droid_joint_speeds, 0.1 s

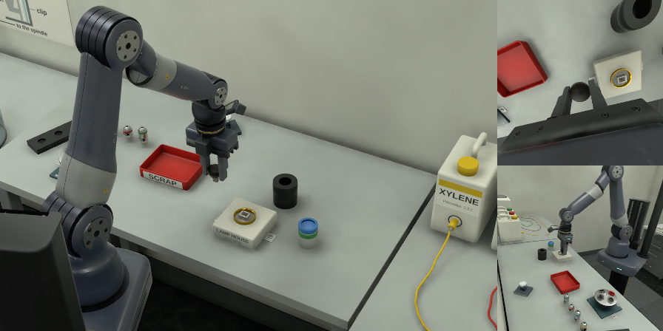R joints 31 29 101 -1 50 -8, 392 -205 956, 0 -1 -100, -39 -92 1, 34. Torso joints 529. Base. Camera -1058 -537 2150, 77 13 -62, 15 -99 -3

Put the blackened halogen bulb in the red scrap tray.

[-0.58, 0.15, -0.22, -0.01, 0.08, 0.59, 0.74, 0.000, 0.000, 0.000, 0.00]
